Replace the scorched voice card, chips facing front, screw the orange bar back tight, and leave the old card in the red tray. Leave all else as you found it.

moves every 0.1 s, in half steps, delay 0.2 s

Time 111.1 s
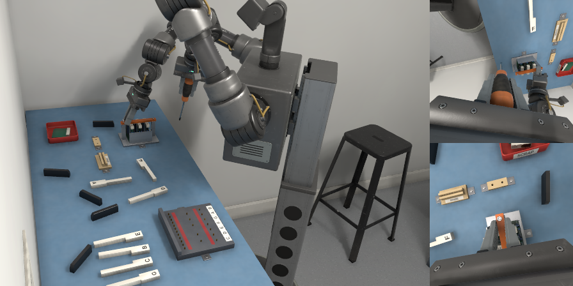C530 R430704624461591484462500593017e480617686 L487659602485595528401484502029e481562530

hold
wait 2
R503494500 L494500503500498500500
R511472506 L470500510499482493500
R517450520499498501500 L441500520497464486500e476516513
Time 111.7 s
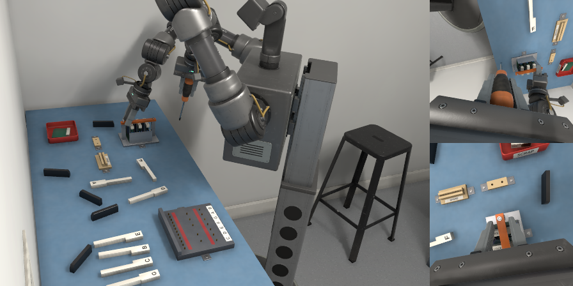C530 R430704624462591484462500593030e480617686 L487659602485595528401484502029e481562530

R506444548496492504500 L415500531494448480500e469524523
R489452576493486507500 L398500537493440479500e466530534
R473468598493482510500 L390500543493434479500e466534545
R463480605492480511500 L387500543493432482500e470536555
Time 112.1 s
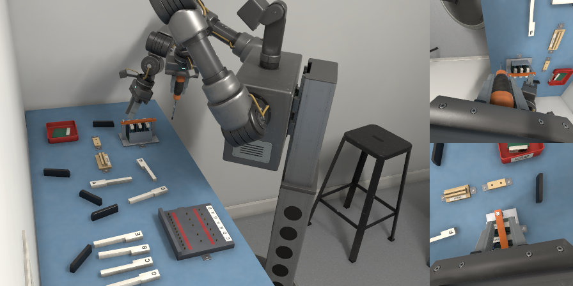C530 R432697627461590483460500592030e484612691 L477659605488596523402492482029e477565532

R462488600493480513500 L388500541491430483500e477538568
R462490592493482513500 L391500538490432484500e476548575
R468490581494484511500 L398500534489436489500e470560581
R472492571496488510500 L410500531489442492500e473568583
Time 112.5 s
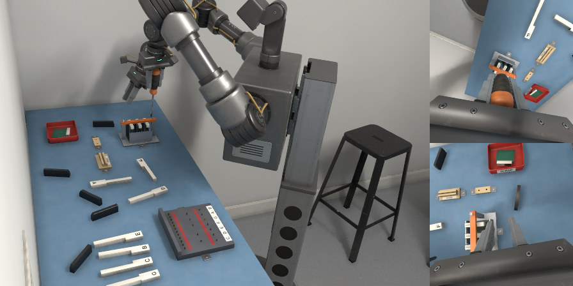C530 R426692647457586473449502586030e497615709 L455659614494599513420503441029e471572542

R479492558497490508500 L422502527490452493500e489560585
R483494545496492507500 L435502523492458494500
R490494524 L452500517494468497500
R497498508 L466498514496476499500
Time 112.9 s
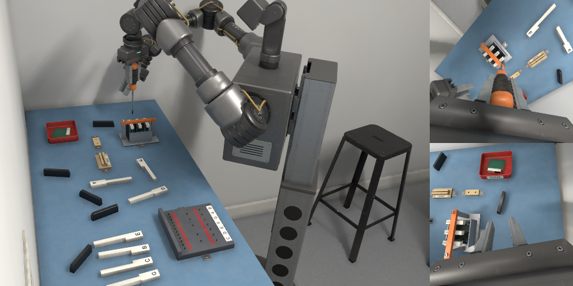C530 R420690662454582466441500581030e504619717 L436660620498600504450503414029e466584559

L480498506
hold
L499498499
hold
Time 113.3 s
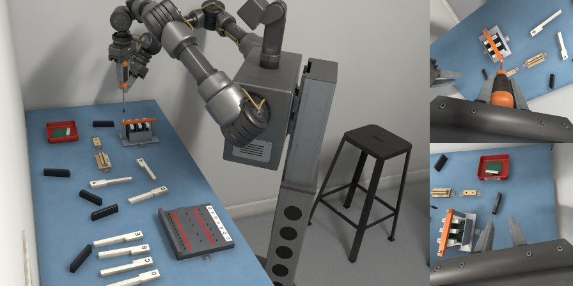C530 R419690665454581464439500579030e505620719 L429660623500600500466500406029e469590570

hold
hold
R500500500 L500512500
L501526499
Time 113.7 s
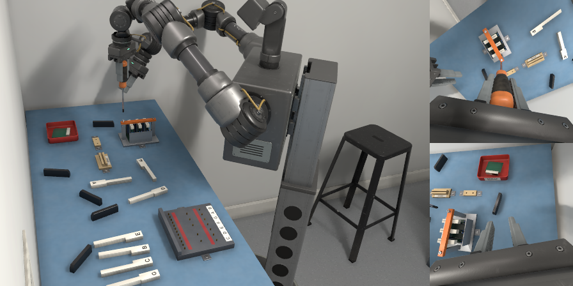C530 R419690665454581464439500579030e505620719 L429660623500600500465500406029e469590570

L501536499
L500536500
L500528500
L503522500
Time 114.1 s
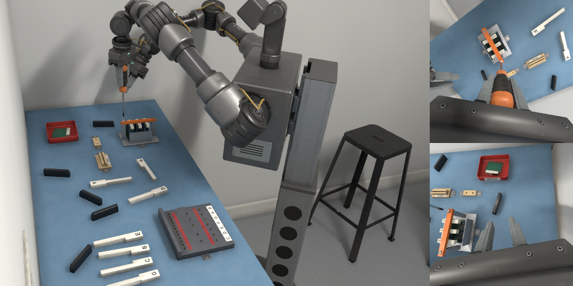C530 R419690665454581464439500579030e505620719 L429665623500600500465500406029e467592569

hold
L501504501500500500500
hold
hold
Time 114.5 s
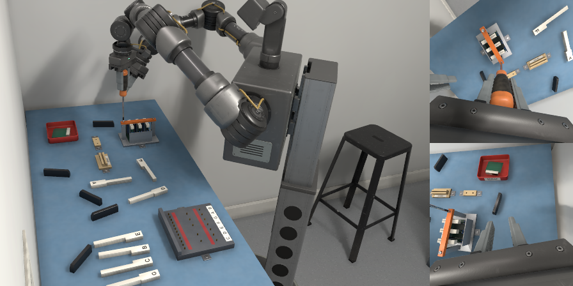C530 R419690665454581464439500579030e505620719 L429668623499600500465500406029e465594568

L500504500
L500504500500524500500
L499506499500568500500
L499506499499606499500
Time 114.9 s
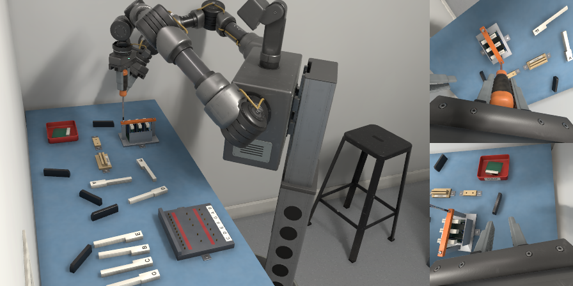C530 R419690665454581464439500579030e505620719 L429668623499600500465500406029e465594569

L499506499499620499500e518476496
L499506499499622499500
L500506500500622500500e510488499
L499506501500622500500e501500501
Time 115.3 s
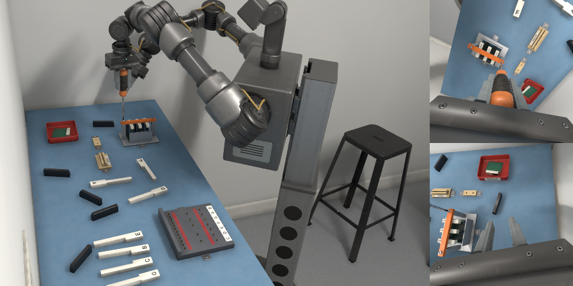C530 R419690665454581464439500579030e505620719 L428668622500600500414500450029e467591568

L499506501500624500500e499504504
L499506501500624500500e497504503
L499506501500624500500
L499506501500622500500e500498500
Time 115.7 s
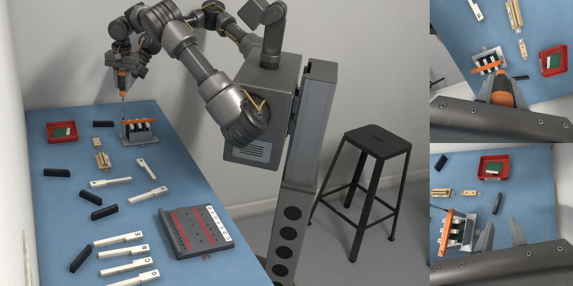C530 R419690665454581464439500579030e505620719 L428668623500600500404500529029e468589568

L499506501500624500500e499500501
L499506501500624500500e496504501
L499506501500624500500e497504500
L500506503500624500500
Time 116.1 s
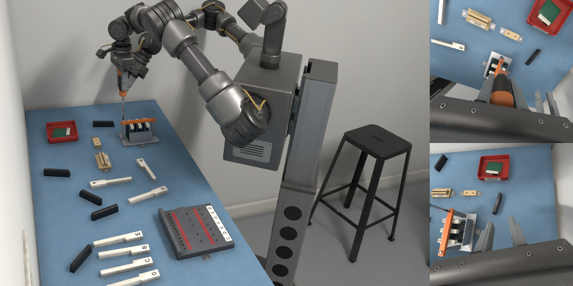C530 R419690665453581464439500579030e505620719 L428668623500600500457500590029e469589569

L500504503501622499500e500500500
L500504503501622499500e497502500
L501504501501622499500e494504500
L501504501501624499500e496502499
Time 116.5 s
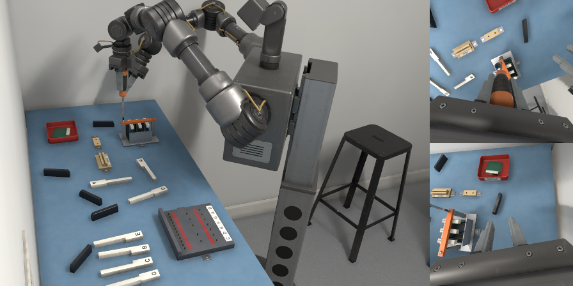C530 R419690665454581464439500579030e505620719 L428668623500600500537500593029e470588569

L501504501501624499500e496502499
L501504501501624499500e497500497
L501504501501624499500e497500497
L503504500500622500500e497500497
